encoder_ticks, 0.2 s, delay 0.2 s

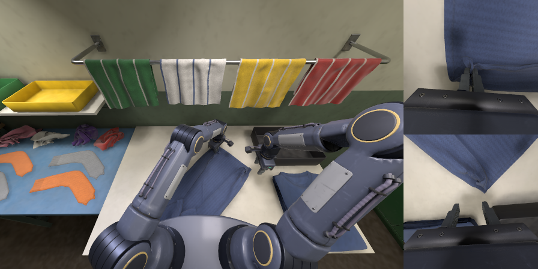R joints 8 25 -4 116 -29 39 -79, 396 -289 932, 0 0 -100, 100 0 0, 49. L joints -31 85 -13 47 -5 58 -101, 574 -92 819, 0 0 -100, -73 68 0, 5. Torso joints 569. Base. Head 0 49. Camera 52 -2 1580, 66 0 -75, 0 -100 0
2138,2334,1998,3364,1715,2486,1147,49,1692,3012,1895,2588,1993,2708,899,5,569,0,0,2048,2047,2603

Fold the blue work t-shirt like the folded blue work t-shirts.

2138,2334,1998,3364,1715,2486,1147,49,1692,3016,1896,2580,1993,2706,899,20,569,0,0,2048,2049,2603
